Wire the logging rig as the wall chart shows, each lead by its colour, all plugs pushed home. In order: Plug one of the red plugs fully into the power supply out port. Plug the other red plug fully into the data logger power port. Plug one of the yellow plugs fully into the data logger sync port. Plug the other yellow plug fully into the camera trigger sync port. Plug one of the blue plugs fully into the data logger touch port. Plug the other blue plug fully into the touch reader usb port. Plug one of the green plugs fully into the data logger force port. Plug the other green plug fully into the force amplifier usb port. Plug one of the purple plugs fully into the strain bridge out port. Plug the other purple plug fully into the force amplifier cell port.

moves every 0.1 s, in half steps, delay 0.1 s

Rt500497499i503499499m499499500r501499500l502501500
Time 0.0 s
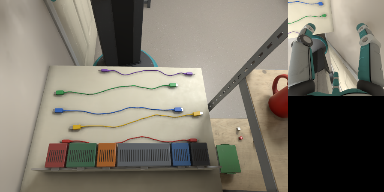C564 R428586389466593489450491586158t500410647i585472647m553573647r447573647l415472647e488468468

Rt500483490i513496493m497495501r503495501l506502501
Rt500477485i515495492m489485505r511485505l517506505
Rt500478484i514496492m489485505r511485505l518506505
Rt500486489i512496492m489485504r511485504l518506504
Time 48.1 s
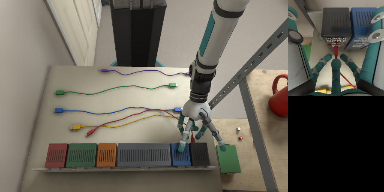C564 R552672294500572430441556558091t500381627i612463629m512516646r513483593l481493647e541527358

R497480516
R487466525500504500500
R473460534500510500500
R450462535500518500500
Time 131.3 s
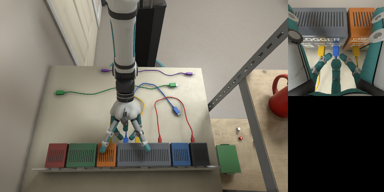C564 R489672293501572431441556557093t500375623i612464629m511514647r513483593l483491646e491526352

R498498501m500501500l500503501
hold
hold
R499490509
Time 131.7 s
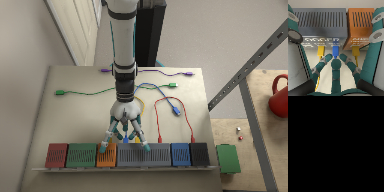C564 R489672293501572431440556557093t500375623i612464629m511515647r513483593l482494647e491526352

R500478519
R506466534500496500500
R517458547500492500500
R536460560500484500500
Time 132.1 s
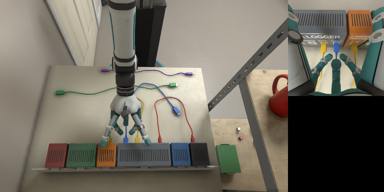C564 R490667298502572431439556556094t500375623i612464629m511515647r513483593l483495647e491522353

R555468569500476500500
R568482569500472500500
R577494566500470500500
R584502561499470498500
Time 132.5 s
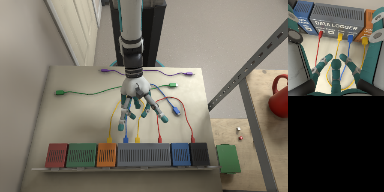C564 R503661312514572432430556545094t500375623i612464629m511515647r513483593l483495647e493514357

R586508559499470498500
R583512558500470500500
R581516558500472500500
R573524552499474498500
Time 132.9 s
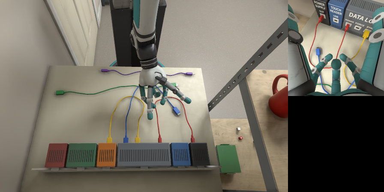C564 R522663324528572437422556528094t500375623i612464629m511515647r513483593l483495647e502516355

R563530545499476498500
R546526532499482498500
R527518521502488499500
R512510511
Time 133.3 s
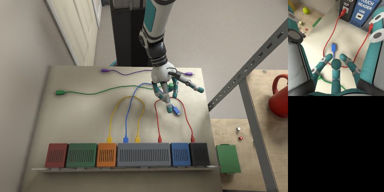C564 R534669332537572441419556517094t500375623i612464629m511515647r513483593l483495647e511523352

hold
R499498503
hold
Rm501501500l498499500
hold
R498498501
Rm500501500
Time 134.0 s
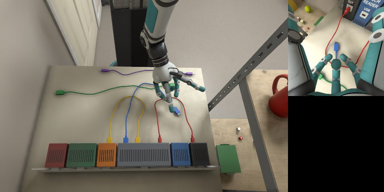C564 R536670334539572443419556515094t500375623i612464629m512516647r513483593l481494647e513524351

hold
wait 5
R503508495
R508518487
R516528478498502501500
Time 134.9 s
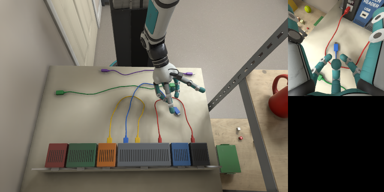C564 R536671333539572443419556515094t500375623i612464629m512516647r513483593l481494647e513525351

R519536475
R516538478499502498500
R510534484
R504524492
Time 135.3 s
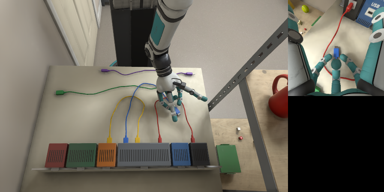C564 R540679327538572442419557516094t500375623i612464629m512516647r513483593l481494647e517532349

R501516497
hold
R499502503
hold
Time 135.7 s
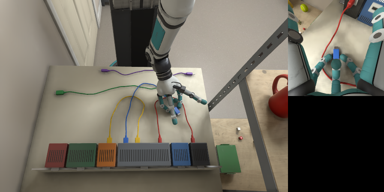C564 R541682326539572442419557516094t500375623i612464629m512516647r513483593l481494647e518537348

hold
hold
Rm494491497l509503498
Rm492489495l513504495
Rm492489494l513504494
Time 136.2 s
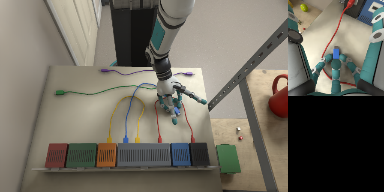C564 R541682327538572442419557516092t500375623i612464629m510513646r513483593l484495646e518537348

Rm490488492l515506491
Rm489489491
Rl513507492
Rl513508492
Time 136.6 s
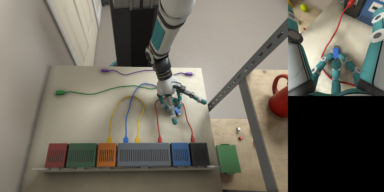C564 R541682327538572442419557516090t500375623i612464629m510510645r513483593l487493646e518537348

Rm489491492
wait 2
R498486501
R498470501500502500500
R498450501500504500500
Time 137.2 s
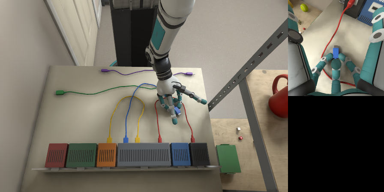C564 R541682327538572442419557516090t500376623i612464629m510510645r513483593l487493646e518536349

R499432496500508500500
R496422489500516500500
R492426482500524500500
R490450469500532500500
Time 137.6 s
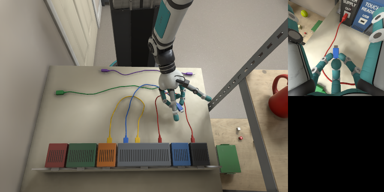C564 R540671326536572440420556520090t500376623i612464629m510510645r513483593l487493646e520522353

R487476458500536500500
R487496452498536501500
R486508448498536501500
R489522445501532502500
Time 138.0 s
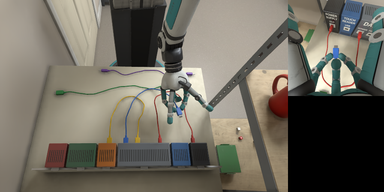C564 R537662316518572433428557541090t500375623i612464629m510510645r513483593l487493646e526515358

R492532442500528500500
R495534443500520500500
R495528451500512500500
R496518468
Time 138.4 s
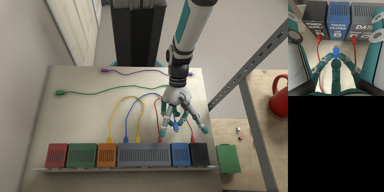C564 R536668304504572431438556555090t500375623i612464629m510510645r513483593l487493646e530522356

R498508482
R499502490
hold
hold
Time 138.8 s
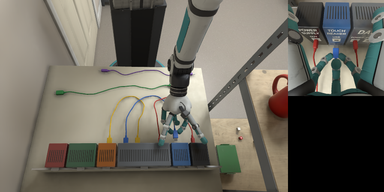C564 R536671298503572431439556556090t500375623i612464629m510510645r513483593l487493646e530525354

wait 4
R496498495
R496496487
R496498482
R499498484
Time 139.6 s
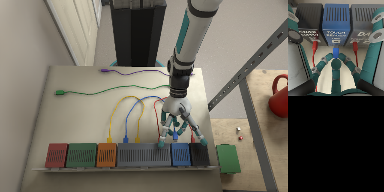C564 R535671297503572431439556556090t500375623i612464629m510510645r513483593l487493646e529525354

R498498488
R498498488
R500498492
R500496492
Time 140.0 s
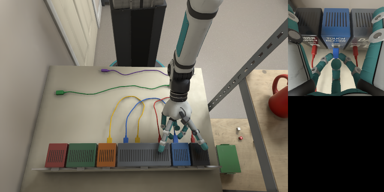C564 R535671293503572431439556556090t500375623i612464629m510510645r513483593l486494646e528526354

R500496492
R497496490
R497492490
R500490492
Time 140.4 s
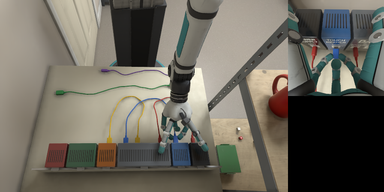C564 R535671293503572431439556556091t500375623i612464629m509511645r513483593l486495646e528525354

R500498492
R498508492
R498500492
R500488492
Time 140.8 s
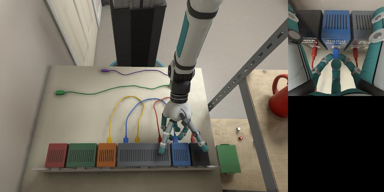C564 R535671292503572431439556556091t500375623i612464629m508512645r513483593l485495646e528526354

R500494492
R498506492
R498504492
R500494492
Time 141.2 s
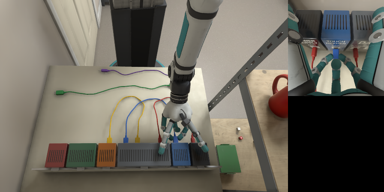C564 R535671292503572431439556556091t500375623i612464629m508512645r513483593l485495646e528526354

hold
hold
hold
R497500497499500496500
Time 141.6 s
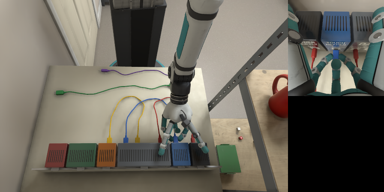C564 R535671291503572431439556556091t500375623i612464629m509512645r513483593l486495646e528526354

R497502497498500494500
R497494497499500503500
R499488496499500511500
R501496496499500503500
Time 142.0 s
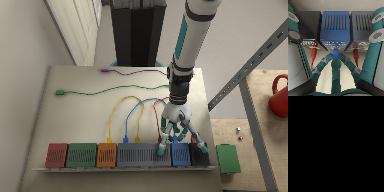C564 R535671291503572431439557556091t500375623i612464629m509511645r513483593l485495646e528526354

R499506496499500490500
R497498497499500496500
R499488496499500509500
R501490496498500507500
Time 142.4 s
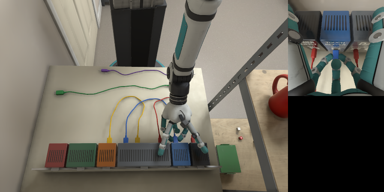C564 R535671291504572431440557556091t500376623i612464629m509511645r513483593l485495646e528526354

R499500496499500498500
R497502497498500494500
hold
hold
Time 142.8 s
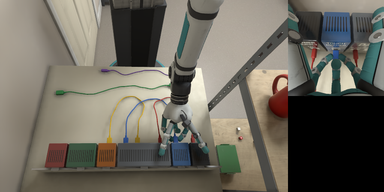C564 R535671291502572431439556556091t500376623i612464629m509512645r513483593l485495646e528526354

hold
R498498501
R497498505
hold
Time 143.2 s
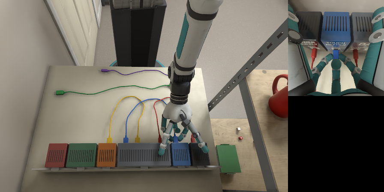C564 R535671291503572430439556556091t500376623i612464629m509511645r513483593l486495646e528526354

hold
Rm502504500l497499500
Rm504506500l496499500
Rm504506500l494498500
Rm504505500l496499500
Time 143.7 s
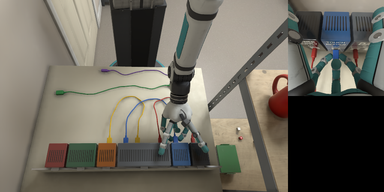C564 R535671292503572430439557556092t500376623i612464629m511513645r513483593l484494646e528526354

Rm500501501l499500500
Rm498498501l502501500
hold
hold
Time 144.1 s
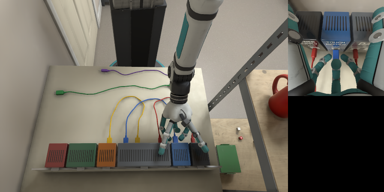C564 R535671292503572430439557556095t500376623i612464629m513517646r513483593l481493646e528526354

hold
R498500513500502500500m499500500
R498502521500504500500
R499504523500504500500
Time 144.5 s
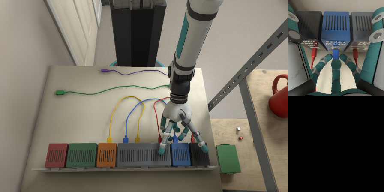C564 R535671292502572430439557556093t500376623i612464629m511515646r513483593l483494646e528526354

R498506521
R498504513
hold
hold
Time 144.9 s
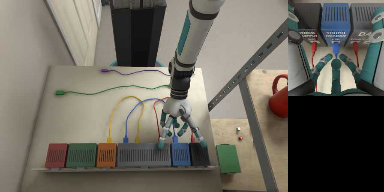C564 R535672296501572430440556557093t500376623i612464629m511515646r513483593l483494646e530526354

hold
Rm496494500l507503500
hold
Rm496494500l507503500
Rm494492498l509503498
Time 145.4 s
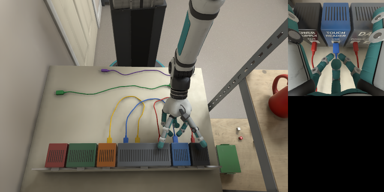C564 R535672296501572430440556557090t500376623i612464629m508511647r513483593l488496647e530526354

Rm495493497l507502497
Rm495493496l507502497
Rm492490493l511504494
Rm491489492l513506492
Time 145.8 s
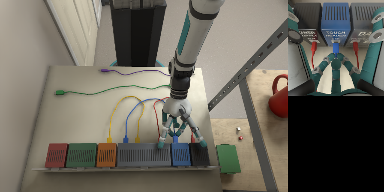C564 R535672297501572430440556557087t500376623i612464629m506507647r513483593l492496647e530526354

Rm490489491l514507491
Rm489489490l514508490
Rm488489490
Rl514509490
hold
R499496498
R501496496
R501496489
R501496483
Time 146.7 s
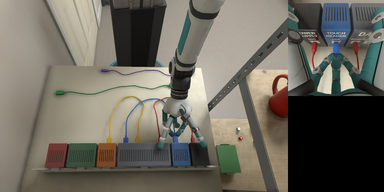C564 R536672296501572431440556557088t500376623i612464629m505509647r513483593l491498647e530526354

R500496479
R497494476498500501500m498490496l509499496
R499492475m499482492l515496492
R500490475l519494490
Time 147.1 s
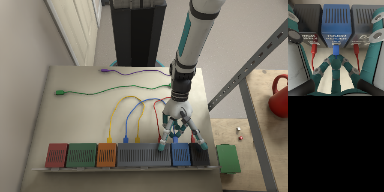C564 R536672295501573431440555558090t500376623i612464629m503513648r513483593l488502648e530526354

R500492479m498483492
R500496479l518496491
R498498486
R498496494
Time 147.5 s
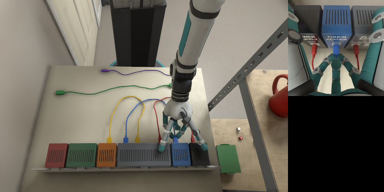C564 R536672294501573432440555558089t500376623i612464629m505510648r513483593l490499647e530526354

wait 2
R499496490
hold
Rm503504500l497498500
Rm504506501l493498501
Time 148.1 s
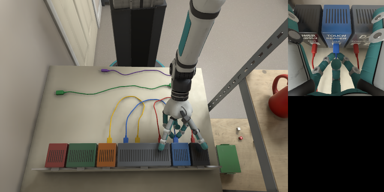C564 R536672295501573431440555558088t500376623i612464629m507508647r513483593l492496647e530526354

Rm505506501
Rm507504500l494495500
R497500497m509503500l494493500
Rm511502500l494495500
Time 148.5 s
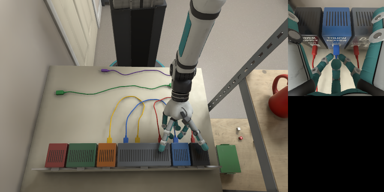C564 R536672294501572430440556557092t500376623i612464629m509514647r513483593l485495647e530526354

Rm504502501l496499501
Rm498501500l499502500
Rm495501500l500503500
hold
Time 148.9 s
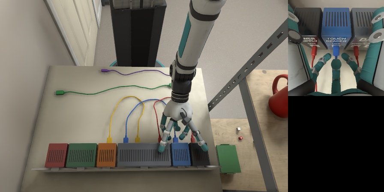C564 R536672293501572430440556557096t500376623i612464629m516516647r513483593l480491647e530526354

hold
R499490509m499500500
R497480516
R496468526500496500500
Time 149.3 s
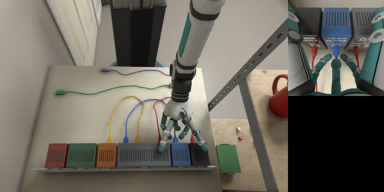C564 R536672294501572430440556557095t500376623i612464629m513517647r513483593l480493647e530526354

R496462535500490500500
R494468542500482500500
R492476542499472498500
R490482543499466498500
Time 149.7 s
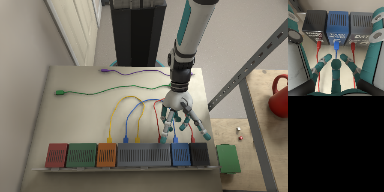C564 R536665301506572431436556553095t500375623i612464629m512517647r513483593l480493647e528518357

R489484545502464499500
R491486545500464500500
R491490545499462498500
R490494543501462497500
